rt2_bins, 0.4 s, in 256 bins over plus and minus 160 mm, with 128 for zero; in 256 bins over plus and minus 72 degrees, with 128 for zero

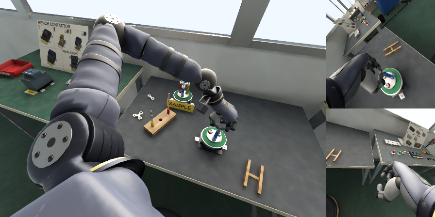R 360 -399 242, 0 26 -97, 100 0 0, 11, tips 17 28 106, 18 66 108, 6 43 74, -10 40 66, -21 39 59. L 480 158 148, 0 0 -100, -45 89 0, 0, tips 18 -36 106, 19 -54 108, 7 -45 62, -10 -43 56, -22 -42 51. Base. Head 50 47. Camera 102 62 606, 44 52 -73, 76 -65 0

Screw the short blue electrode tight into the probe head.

0 128 128 128 128 128 128 226 128 128 128 128 128 128 128 128 128 128 128 128 128 128 128 128 126 128 128 128 71 255 128 128 128 128 128 128 128 128 128 128 128 128 128 128 128 128 128 128 128 128
